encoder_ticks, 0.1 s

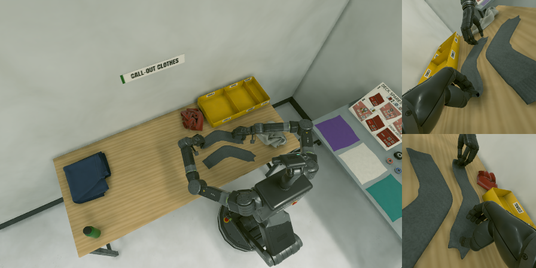R joints 81 42 -92 104 61 -45 26, 506 -82 38, 3 3 -100, 71 70 4, 48, tips 15 16 125, 21 78 126, 4 78 125, -12 79 122, -27 81 109. L joints 61 33 -42 62 95 -79 -67, 581 199 46, 3 -16 -99, -18 97 -16, 0, tips 15 -50 120, 22 -56 125, 4 -56 125, -13 -50 122, -27 -52 109. Torso joints 257. Base. Camera -95 632 1736, 40 -25 -88, -47 -88 4
2967,2529,1005,3231,2746,1534,2342,48,15,16,125,21,78,126,4,78,125,-12,79,122,-27,81,109,2737,2424,1568,2748,3125,1149,1285,0,15,-50,120,22,-56,125,4,-56,125,-13,-50,122,-27,-52,109,257,0,0,2048

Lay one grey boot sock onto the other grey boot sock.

2957,2521,1002,3216,2742,1541,2338,54,15,13,125,21,81,126,4,81,125,-12,82,122,-27,83,109,2737,2424,1568,2748,3125,1149,1285,0,20,-74,105,19,-35,115,5,-45,120,-13,-50,122,-27,-52,109,257,0,0,2048
